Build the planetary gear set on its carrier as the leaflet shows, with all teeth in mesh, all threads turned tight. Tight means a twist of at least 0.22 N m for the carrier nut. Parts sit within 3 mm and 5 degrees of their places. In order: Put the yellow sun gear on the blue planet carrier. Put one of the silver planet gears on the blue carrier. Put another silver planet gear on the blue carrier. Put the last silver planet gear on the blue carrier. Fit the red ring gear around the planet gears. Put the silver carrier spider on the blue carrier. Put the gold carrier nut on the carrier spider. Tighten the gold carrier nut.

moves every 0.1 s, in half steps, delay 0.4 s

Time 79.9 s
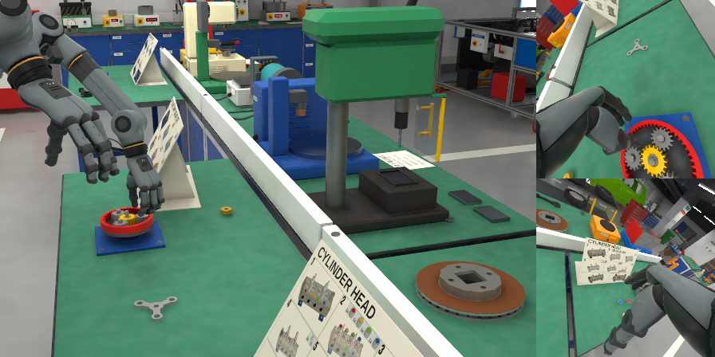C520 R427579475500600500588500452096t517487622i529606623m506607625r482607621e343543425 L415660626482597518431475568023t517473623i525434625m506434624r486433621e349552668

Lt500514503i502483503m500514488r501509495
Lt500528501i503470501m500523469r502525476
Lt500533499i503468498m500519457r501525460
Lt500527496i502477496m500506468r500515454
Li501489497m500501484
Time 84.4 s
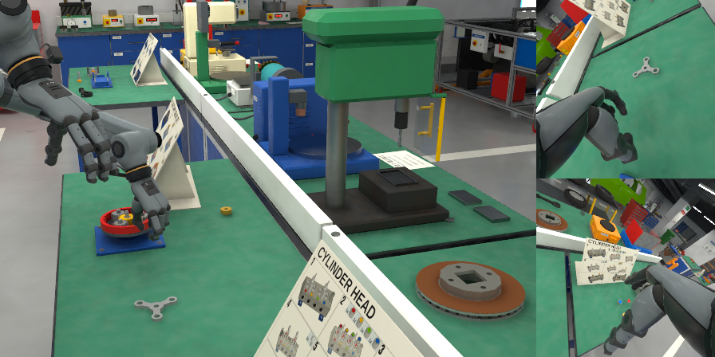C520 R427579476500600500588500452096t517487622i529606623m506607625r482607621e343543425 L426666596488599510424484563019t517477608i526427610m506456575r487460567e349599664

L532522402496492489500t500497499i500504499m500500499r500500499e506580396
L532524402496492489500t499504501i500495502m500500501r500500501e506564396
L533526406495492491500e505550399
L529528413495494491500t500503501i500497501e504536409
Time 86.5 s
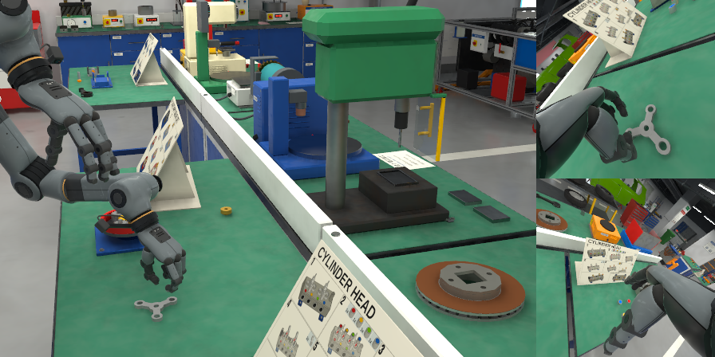C520 R427579475500600500588500452096t517487622i529606623m506607625r482607621e343543425 L443677550500600500415500553017t517477608i526431609m506456575r487460567e351636616

L501532502
L500538500
L500534500
L500520500
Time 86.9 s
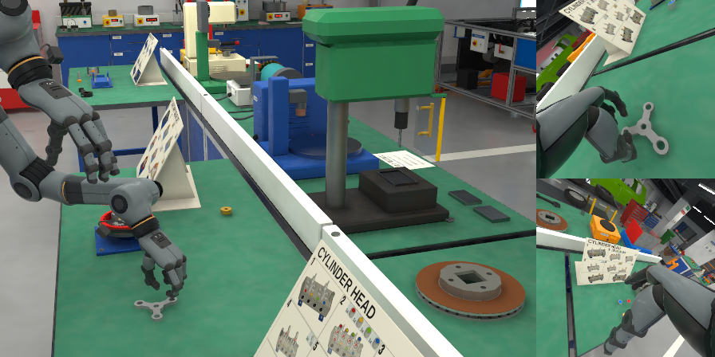C520 R427579475500600500588500452096t517487622i529606623m506607625r482607621e343543425 L443680550500600500415500553017t517477608i526431609m506456575r487460567e351637616

hold
hold
Lt500497500i500503500
Lt500495500i500505500
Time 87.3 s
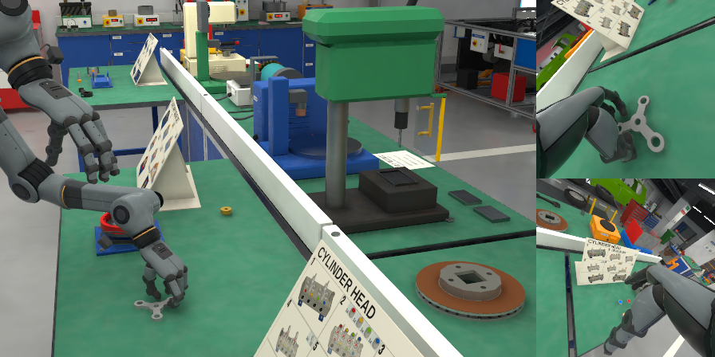C520 R427579475500600500588500452096t517487622i529606623m506607625r482607621e343543425 L443686550500600500415500553017t517477608i526431609m506456575r487460567e350637615

hold
Li500505500
Lt500498500i500505500
Li500505500
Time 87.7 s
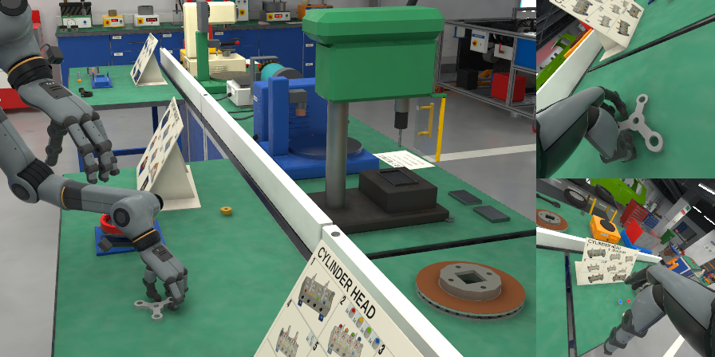C520 R427579475500600500588500452096t517487622i529606623m506607625r482607621e343543425 L443688550500600500415500553015t517476608i526432609m506456575r487460567e350637615

Lt500498500i500505500
Lt500497500i500505500
Lt500497500i500505500
Lt500500499i500502499
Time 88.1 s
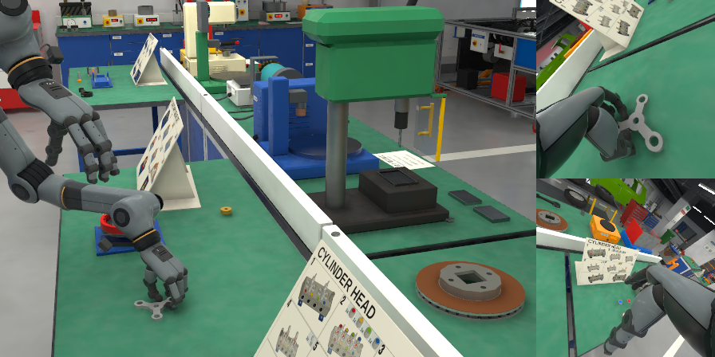C520 R427579475500600500588500452096t517487622i529606623m506607625r482607621e343543425 L443688550500600500415500553008t518471608i525439609m506456575r487460567e350637615

L498500501t501495497i500505496m500500498r500500498
Lt501490495i499509494m500500497r500500497
Lt501488495i499510494
Lt501488495i499511494m500500497r500500497
L500500500t502488495i499512493m500500497r500500497
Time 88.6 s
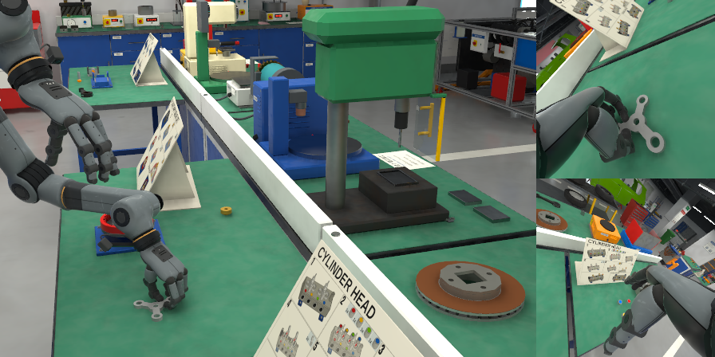C520 R427579475500600500588500452096t517487622i529606623m506607625r482607621e343543425 L443688550500600500415500553004t517470608i525443610m506456575r487460567e350637615

Lm500500497
Lm500500497r500500497
L500498500
L497486507t502487495m500500497r500500497
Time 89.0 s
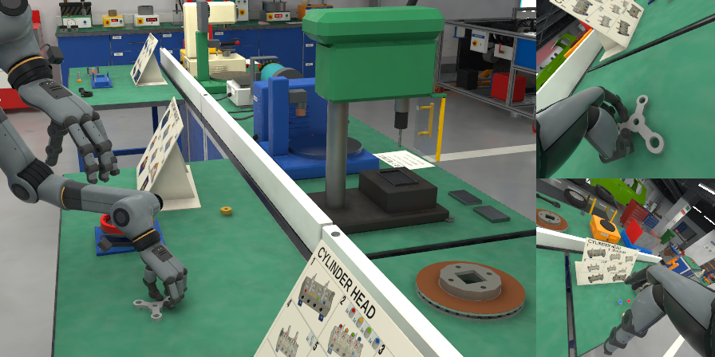C520 R427579475500600500588500452096t517487622i529606623m506607625r482607621e343543425 L443688550500600500415500553003t517469607i525443609m506456572r487460564e350637615

L493470516500502500500
L485462541500506500500m500500497r500499498
L475460568500512500500
L468460587498514501500
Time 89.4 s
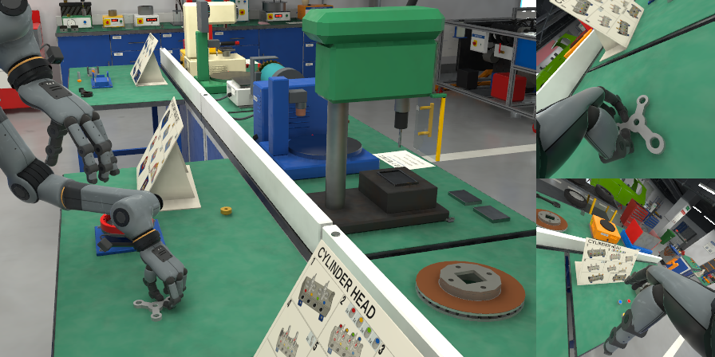C520 R427579475500600500588500452096t517487622i529606623m506607625r482607621e343543425 L443688550500600500415500553003t517469607i525443609m506456568r487460560e350637615

L463464594498516501500m500499498r500499499
L461468598500516500500
L462470600501516502500
L462474600499516503500
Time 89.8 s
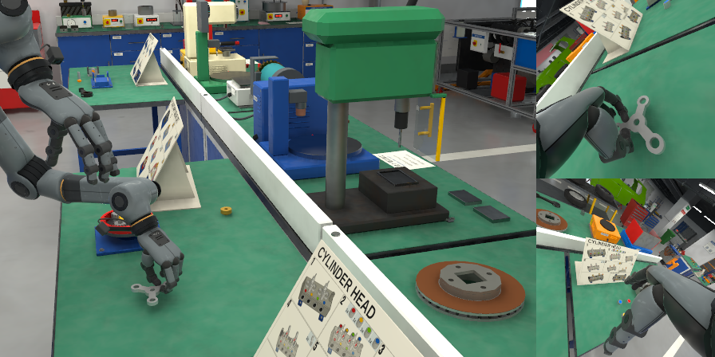C520 R427579475500600500588500452096t517487622i529606623m506607625r482607621e343543425 L440680559501600500418500557003t517468607i525443609m506456565r487459558e346637622

L463476601499516503500
L463478601501516502500
L463478601500516500500
L463478601498514501500
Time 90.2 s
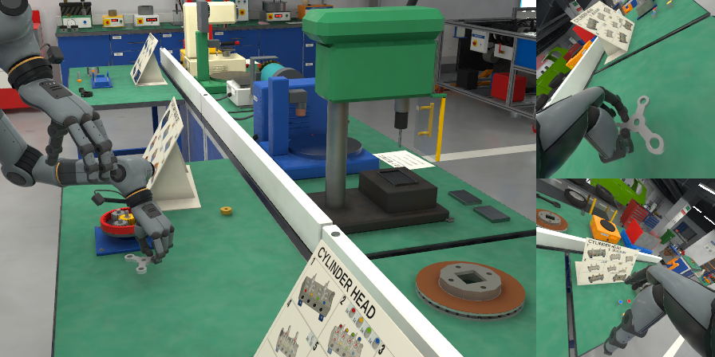C520 R427579475500600500588500452096t517487622i529606623m506607625r482607621e343543425 L432674578501600500424501565003t517468607i525443609m506455563r487458557e336633637

L463480601499514503500
L462484604501516502500
L463486601500516500500
L466492595500514500500e474480518
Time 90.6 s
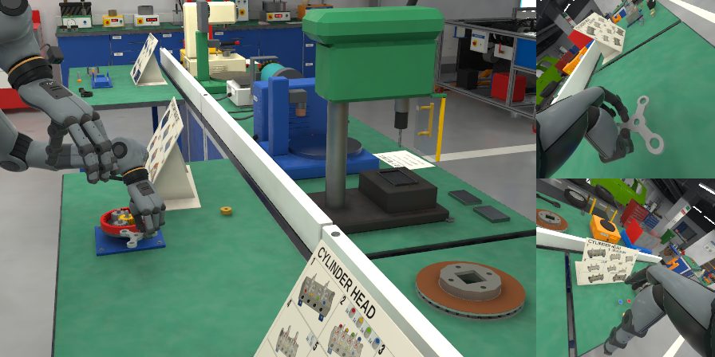C520 R427579475500600500588500452096t517487622i529606623m506607625r482607621e343543425 L423668603501600500434501575003t516468607i525443609m506455563r487458557e326627648

L470498583501512502500e481486511
L477504560
L486510536501502502500
L495510515
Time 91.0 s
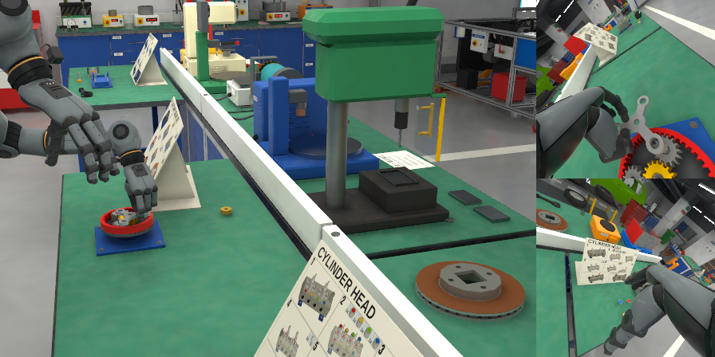C520 R427579475500600500588500452096t517487622i529606623m506607625r482607621e343543425 L414664625501600500443501582003t516468607i525443609m506455563r487458557e317621655

Lt503488495i499513492r500499500
hold
hold
L500502500
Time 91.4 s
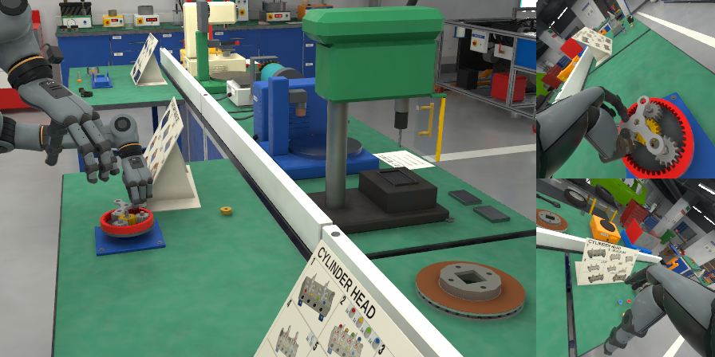C520 R427579475500600500588500452096t517487622i529606623m506607625r482607621e343543425 L409665639500600500448500585003t516468607i525443609m506455563r487458557e314618657

L499506498
L498508497500498500500
L499510498
L500510500
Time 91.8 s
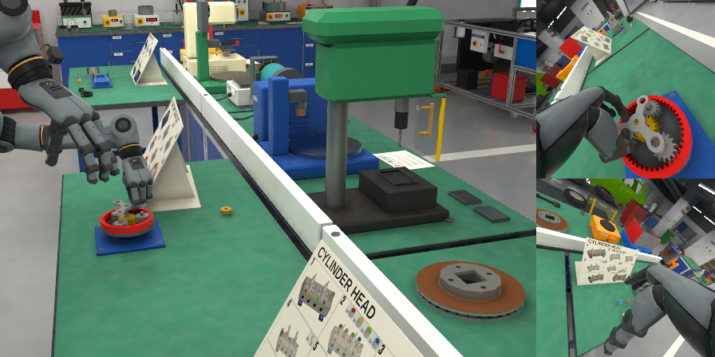C520 R427579475500600500588500452096t517487622i529606623m506607625r482607621e343543425 L409666639500600500448500585003t517469608i525443609m506455563r486457557e314618657

L500510500
L500510500
L500510500
L500510500
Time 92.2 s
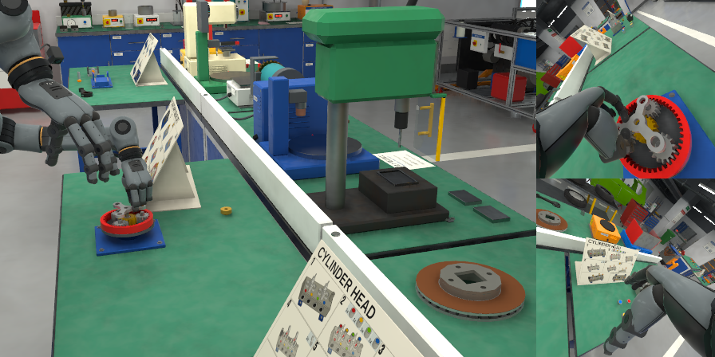C520 R427579475500600500588500452096t517487622i529606623m506607625r482607621e343543425 L409667639500600500447500585003t517469608i525443609m506455563r486457557e313619657

L500510500
L500510500
L499510498
L499508498
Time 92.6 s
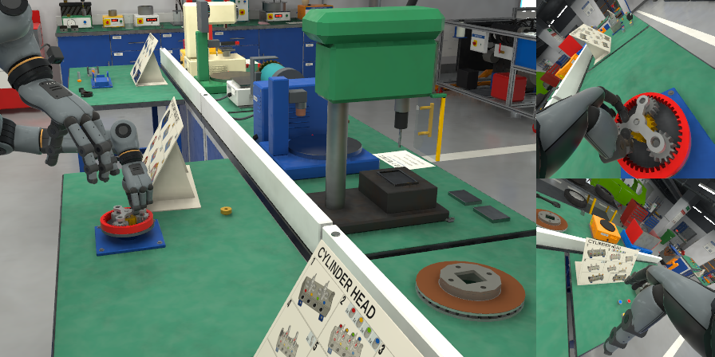C520 R427579475500600500588500452096t517487622i529606623m506607625r482607621e343543425 L409669639500600500447500585003t517469608i525443609m506455563r486457557e313619656

L500500500
hold
L500500500
hold
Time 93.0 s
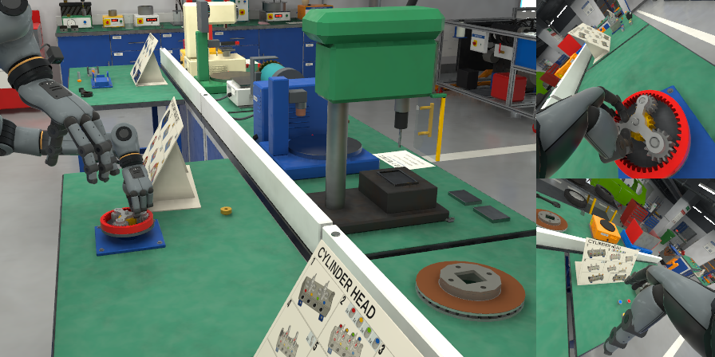C520 R427579475500600500588500452096t517487622i529606623m506607625r482607621e343543425 L409672639500600500447500585003t517469608i525444609m506455563r486457557e314620656

hold
hold
Lt503490496i499510493
Lt501496499i500504498
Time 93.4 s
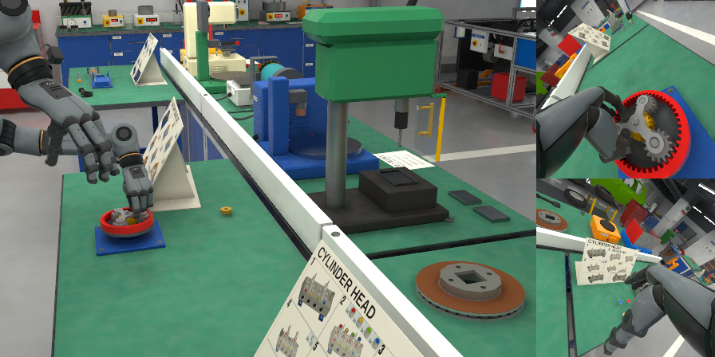C520 R427579475500600500588500452096t517487622i529606623m506607625r482607621e343543425 L409672639500600500447500585003t517469608i525444609m506455563r486457557e314620656

Lt500501500i500499500
hold
Lt500502500i500498500
Lt500503500i500497500
Lt500505500i500493500m500500501r500500501
Lt501506500i501492499m500501505r500501505
Lt501502500m500502507
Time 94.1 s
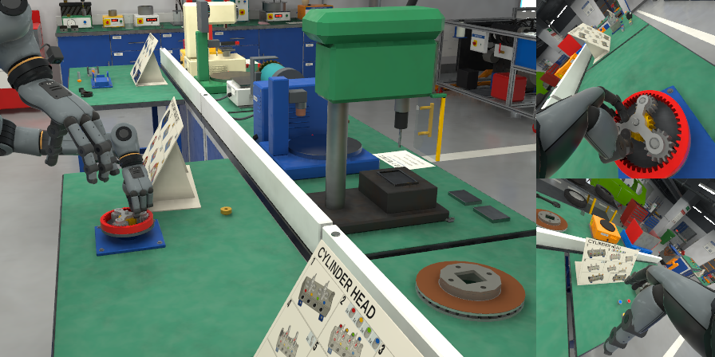C520 R427579475500600500588500452096t517487622i529606623m506607625r482607621e343543425 L409672639500600500447500585004t517470608i525443610m506455563r486457557e314620656

Lt500499500m500501508r500501505
L500498500t500498500m500500506r500501505
L500482500m500500505
L498462501m500500503r500501503
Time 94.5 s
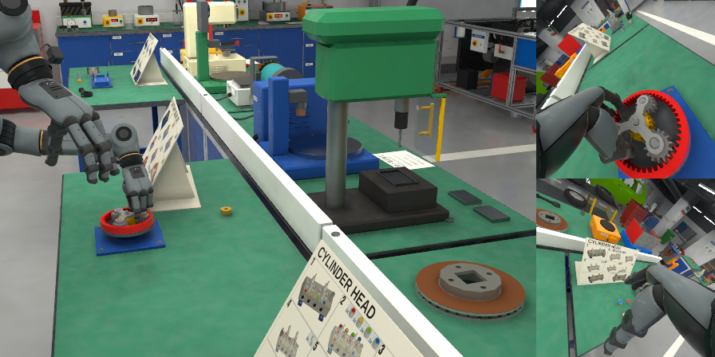C520 R427579475500600500588500452096t517487622i529606623m506607625r482607621e343543425 L409672639500600500447500585011t516474608i525438610m506455563r486457557e314620656

L498448501i500501500r500501502
L500444500
L499464498
L500488500
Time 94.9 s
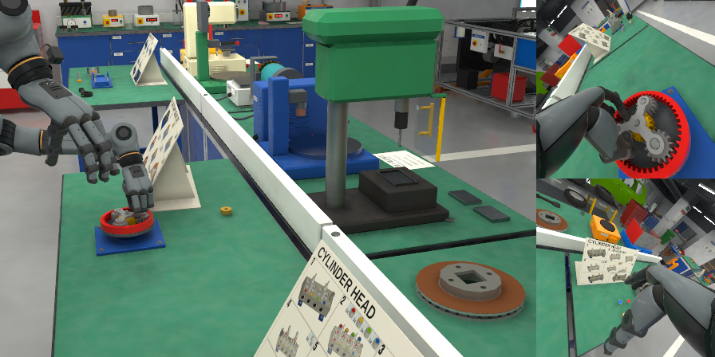C520 R427579475500600500588500452096t517487622i529606623m506607625r482607621e343543425 L409670639500600500447500585013t517474608i526433609m506456573r487459565e313619656

L500498500
hold
hold
Lt500502503i500496505m500500503
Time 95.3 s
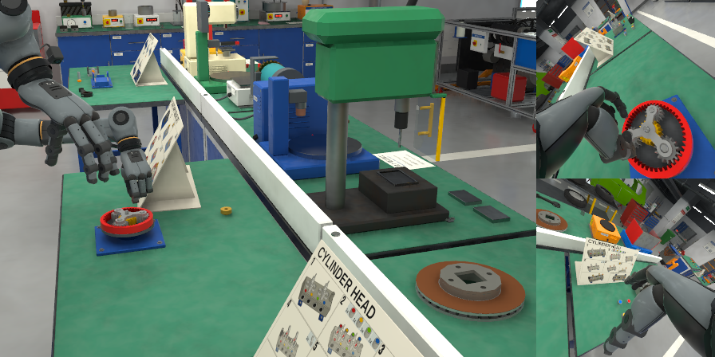C520 R427579475500600500588500452096t517487622i529606623m506607625r482607621e343543425 L409660639500600500447500585012t517474608i526434609m506457574r487460567e313616659

Lt500511512i501485514m500497520
Lt500524516i502470516m500476541
Lt500532511i503466509m500452544
Lt500528503i502478501m500441529
Li501490498m500463511
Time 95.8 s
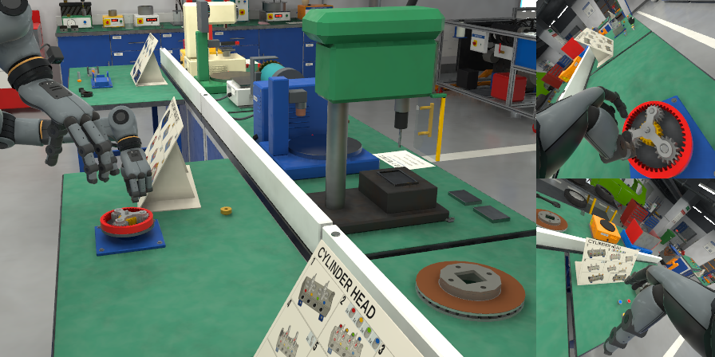C520 R427579475500600500588500452096t517487622i529606623m506607625r482607621e343543425 L409660639500600500447500585013t517474608i526433610m506457575r487460567e313616659

Lt500508498i500497499m500478501
hold
hold
hold
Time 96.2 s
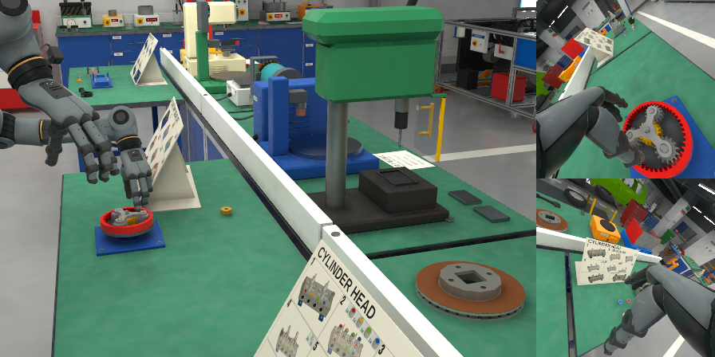C520 R427579475500600500588500452096t517487622i529606623m506607625r482607621e343543425 L409660639500600500447500585083t517505624i529397624m506415624r487460567e313616659

hold
hold
hold
hold
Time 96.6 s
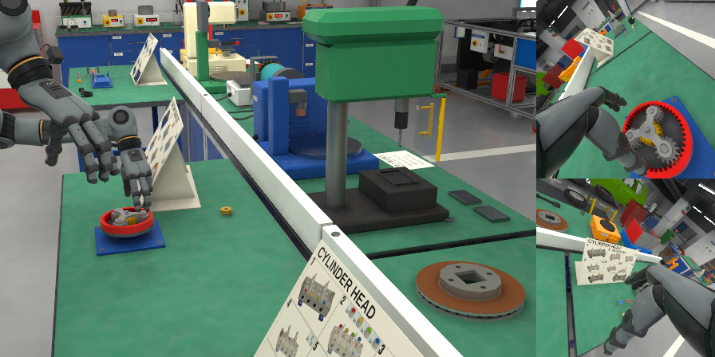C520 R427579475500600500588500452096t517487622i529606623m506607625r482607621e343543425 L409660639500600500447500585096t517513622i529394623m506393625r487460567e313616659

Le500508493
Le504526479
Le507540465
Le510544459
Le514542457
Le515538459
hold
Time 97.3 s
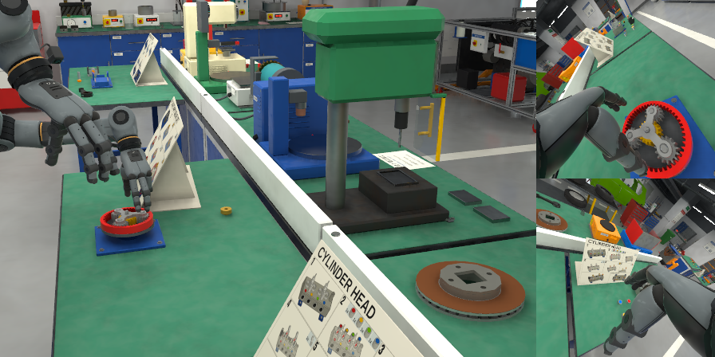C520 R427579475500600500588500452096t517487622i529606623m506607625r482607621e343543425 L409660639500600500447500585096t517513622i529394623m506393625r487460567e314619657

hold
hold
hold
hold
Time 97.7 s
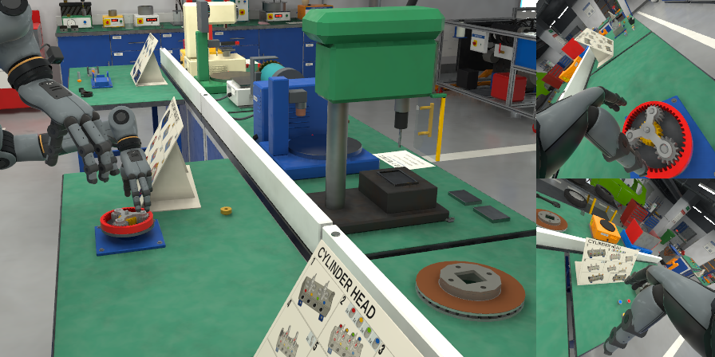C520 R427579475500600500588500452096t517487622i529606623m506607625r482607621e343543425 L409660639500600500447500585096t517513622i529394623m506393625r487460567e316628647

hold
hold
hold
hold
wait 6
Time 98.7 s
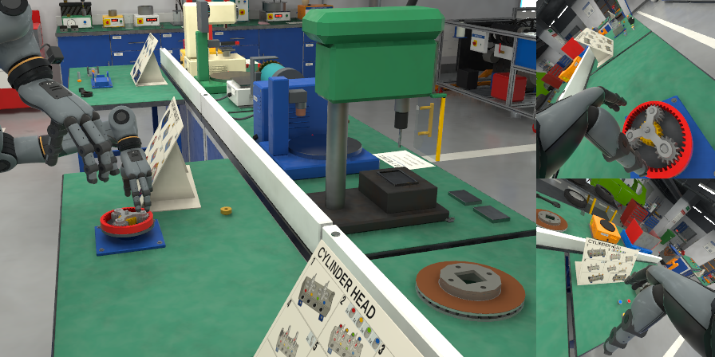C520 R427579475500600500588500452096t517487622i529606623m506607625r482607621e343543425 L409660639500600500447500585096t517513622i529394623m506393625r487460567e316628647

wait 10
L512488500500496500500t500497501i500503501m500504500
L523474500500490500500
L537458499500482500500t500497501m500503500
L547444497500472500500
L556432497500466500500e544496504
L559428497500464500500e550494503
L561428496502462499500
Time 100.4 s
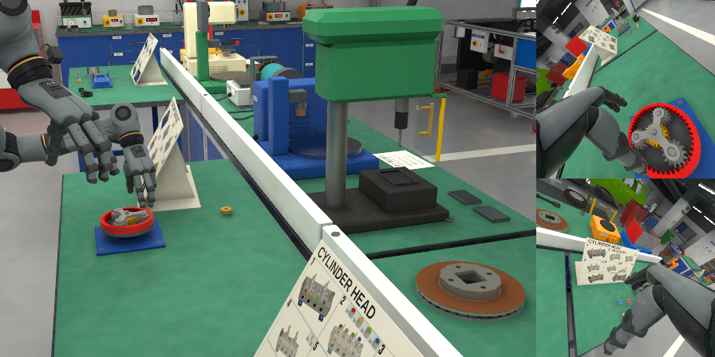C520 R427579475500600500588500452096t517487622i529606623m506607625r482607621e343543425 L412656639500600500442500582096t517511622i529396624m506396625r487460567e318628647

L562428498502462499500
L562426498499462498500
L562428498499464498500
L556434497502466499500
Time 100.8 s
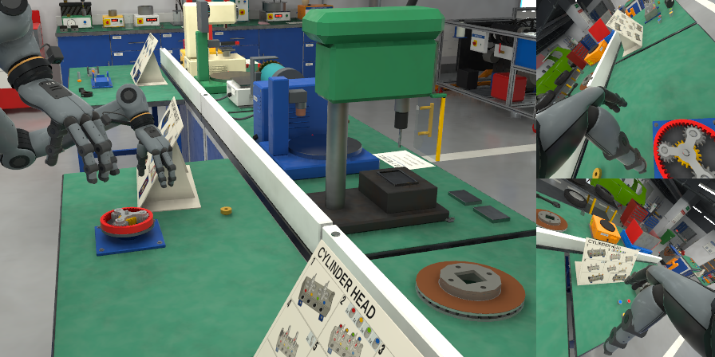C520 R427579475500600500588500452096t517487622i529606623m506607625r482607621e343543425 L425641638499600500423500564096t517510623i529397624m506397625r487460567e328627649

L550440498502470499500
L536456497500480500500
L523470500499490498500
L510486501501496497500
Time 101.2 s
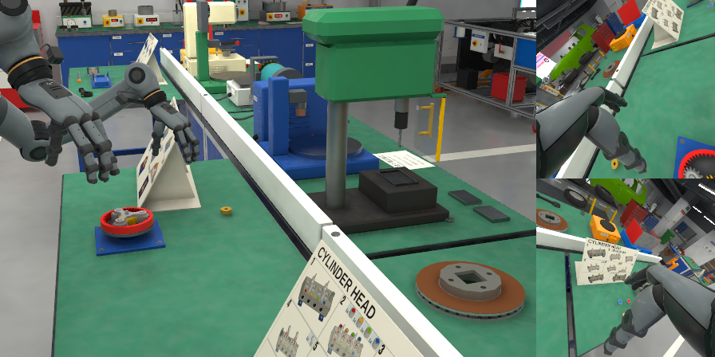C520 R427579475500600500588500452096t517487622i529606623m506607625r482607621e343543425 L438625638500600500408500540096t517510623i529397624m506397625r487460567e341622651

hold
hold
L500500500500500500500
B500500501
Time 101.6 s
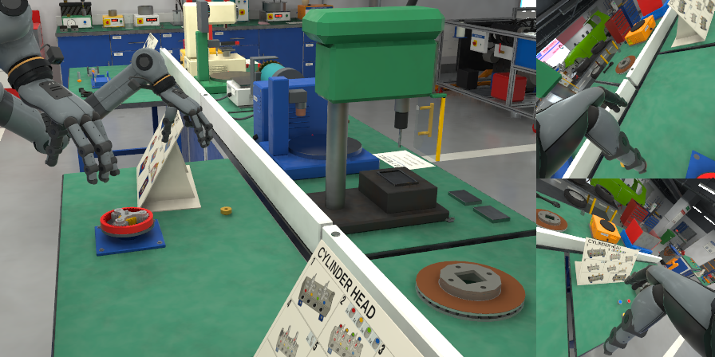C520 R427579475500600500588500452096t517487622i529606623m506607625r482607621e343543425 L446617637500600499404500528096t517510623i529397624m506397625r487460567e351617652

B504500510
B511500528
R505500504 L502502503 B517501546
R510502508 L504506507 B521501557
L502506508 B523501560
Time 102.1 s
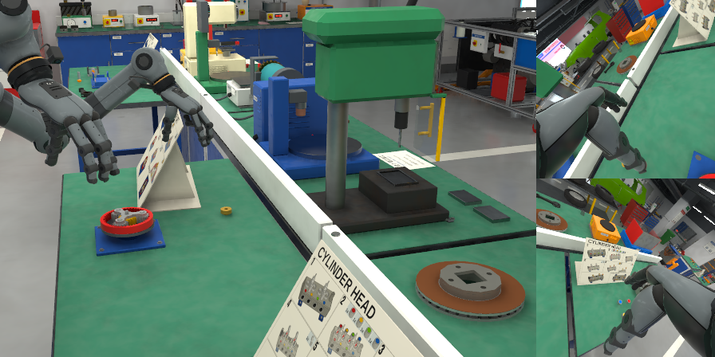C520 R427579475500600500588500452096t517487622i529606623m506607625r482607621e343543425 L446616638500600500404500527096t517510623i529397624m506397625r487460567e351616652

L500502504 B522501555
B518501544
B511500527
L496496493
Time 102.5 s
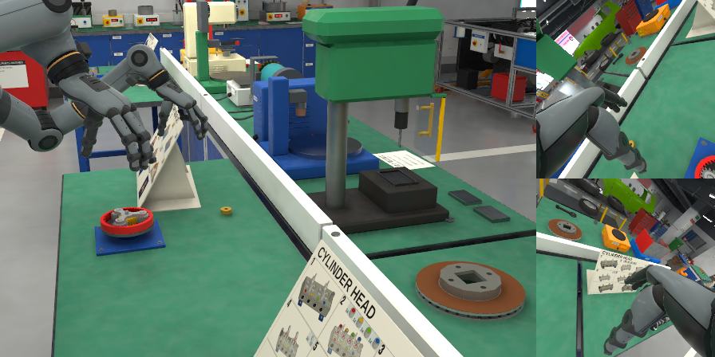C520 R442579491500600500593500464096t517487622i529606623m506607625r482607621e364543431 L440616654500600500401500516096t517510623i529397624m506397625r487460567e344616657

R495498491 L498496492
L499496494
hold
hold
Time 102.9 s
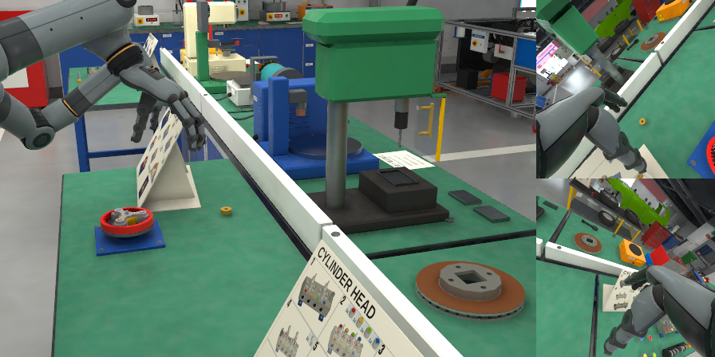C520 R456579513500600499597500477096t517487622i529606623m506607625r482607621e388543441 L431617674500600500400500502096t517510623i529397624m506397625r487460567e336616662

hold
hold
hold
hold
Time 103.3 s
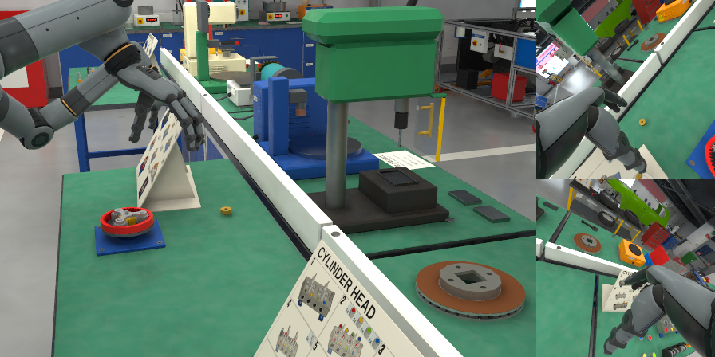C520 R455579511500600500597500476096t517487622i529606623m506607625r482607621e387543441 L431616672500600500400500502096t517510623i529397624m506397625r487460567e336616662

hold
hold
Le518518480
Le533532462
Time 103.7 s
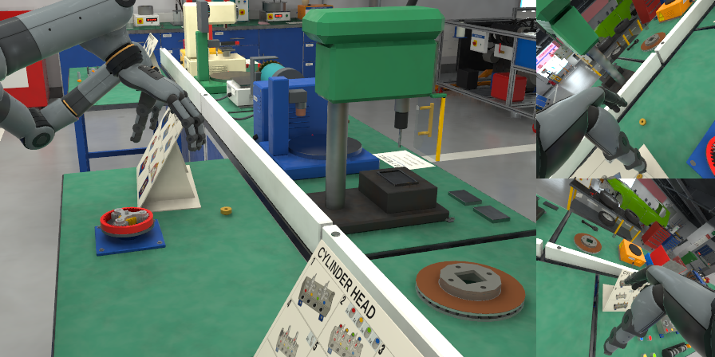C520 R456579511500600500597500477096t517487622i529606623m506607625r482607621e387543441 L432617673500600500400500502096t517510623i529397624m506397625r487460567e336616662

Le537530457
Le537526460
Le534520463
L500498500
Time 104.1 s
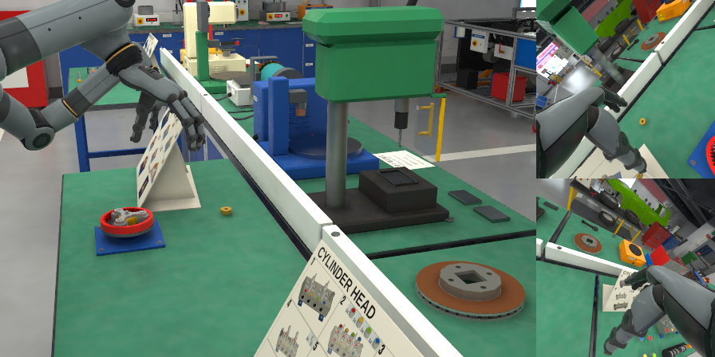C520 R456579511500600500597500477096t517487622i529606623m506607625r482607621e387543441 L432617673500600500400500502096t517510623i529397624m506397625r487460567e338618660

hold
hold
L500500500
hold
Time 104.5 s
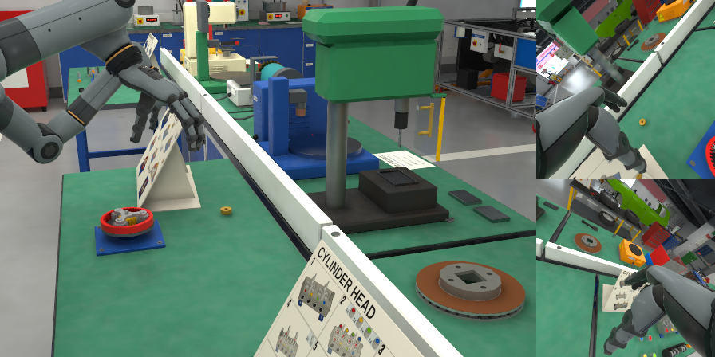C520 R456579511500600500597500477096t517487622i529606623m506607625r482607621e387543441 L432617673500600500400500502096t517510623i529397624m506397625r487460567e345624651

L500504500t500498501i500502501m500502500
L500518500500498500500
L502536499500496500500
L504558495500494500500
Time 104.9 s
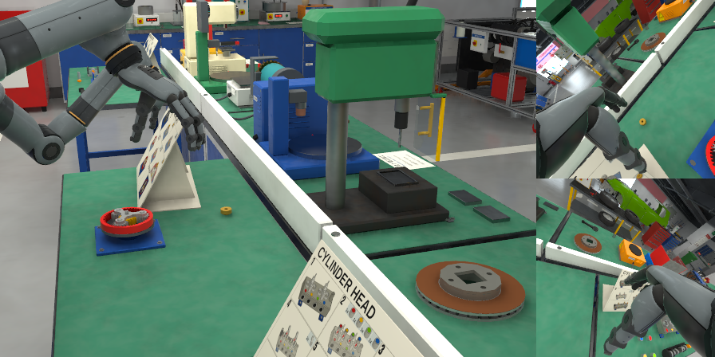C520 R456579511500600500597500477096t517487622i529606623m506607625r482607621e387543441 L432617673500600500400500502096t517510623i529397624m506397625r487460567e346624651

L513568490500492500500
L527558479500490500500
L543532470500490500500e518512471
L555492460502490499500
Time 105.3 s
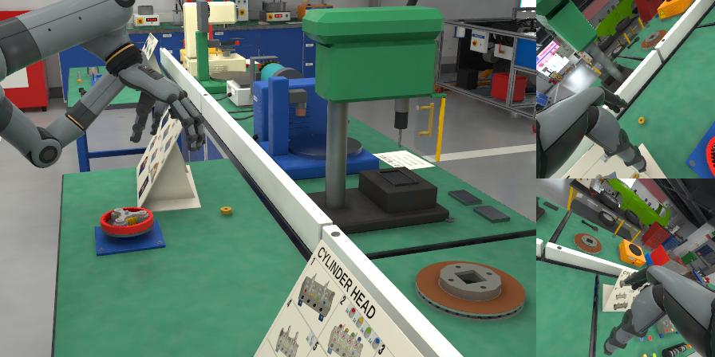C520 R456579511500600500597500477096t517487622i529606623m506607625r482607621e387543441 L432622673500600500400500500093t517508623i528400625m506398625r487460567e344626650

L560456455502488499500
L560434455502486499500
L554428458500486500500
L547432465500488500500
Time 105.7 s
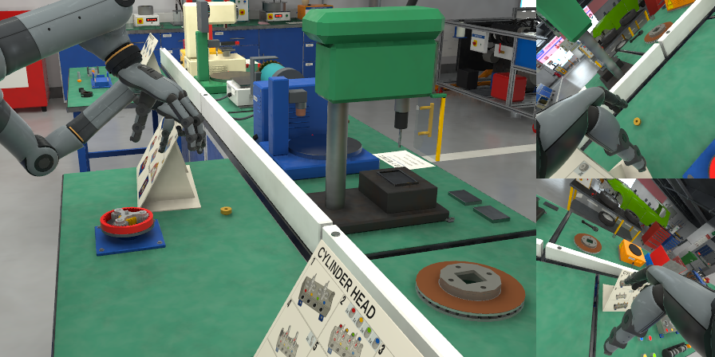C520 R456579511500600500597500477096t517487622i529606623m506607625r482607621e387543441 L439632667500600499400500493093t517508623i528400625m506398625r487460567e344630644

L537442473499492498500
L525458480499494498500e538478489
L515474486e529488485
L507488496e514496492
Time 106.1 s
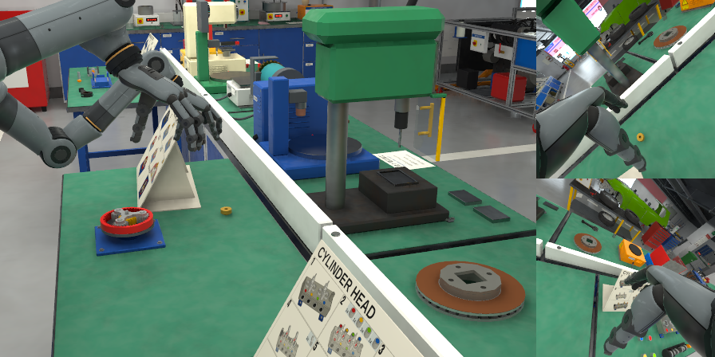C520 R456579511500600500597500477096t517487622i529606623m506607625r482607621e387543441 L452618658500600500402500483093t517508623i528400625m506398625r487460567e357624643

L502496499
hold
hold
B501500502
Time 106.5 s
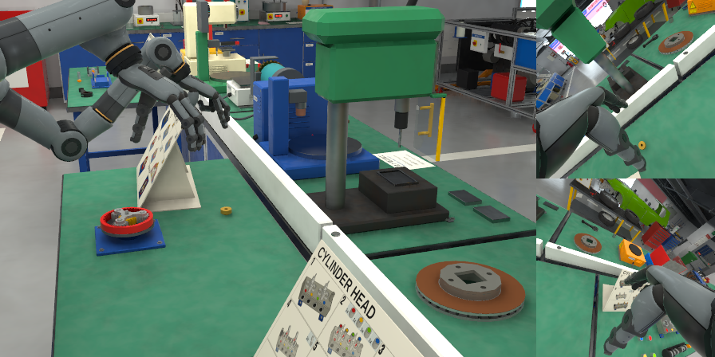C520 R456579511500600500597500477096t517487622i529606623m506607625r482607621e387543441 L457611654500600500402500479093t517508623i528400625m506398625r487460567e366619641

B505500513
B512500531
R503502505 L501502506 B518501549
B522501560
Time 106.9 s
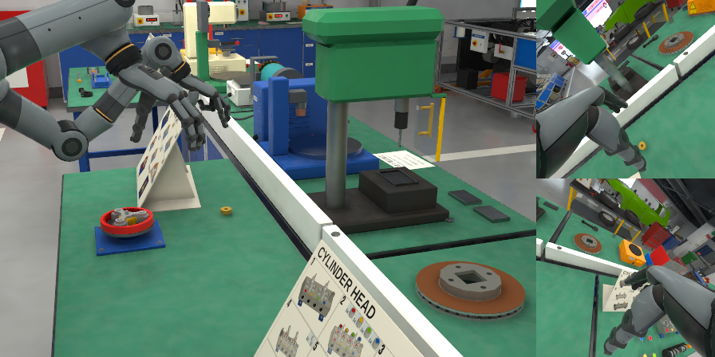C520 R456579511500600500597500477096t517487622i529606623m506607625r482607621e387543441 L457610654500600500402500479093t517508623i528400625m506398625r487460567e366618641

R504502511 L502506511 B523501563
B521501558
B517501547
B511501528
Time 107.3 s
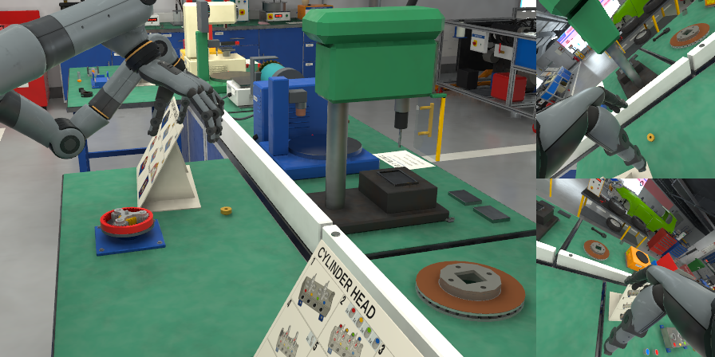C520 R462579522500600500599500484096t517487622i529606623m506607625r482607621e399543447 L452609665500600500404501472093t517508623i528400625m506398625r487460567e364618646

L498494492
R498498489 L502496492
hold
hold
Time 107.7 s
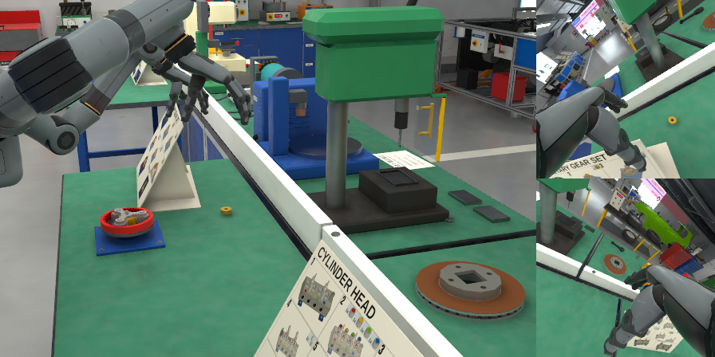C520 R474579554500600499600500502096t517487622i529606623m506607625r482607621e424543466 L438611692500600499411500455093t517508623i528400625m506398625r487460567e355619655

R500500504
hold
hold
hold
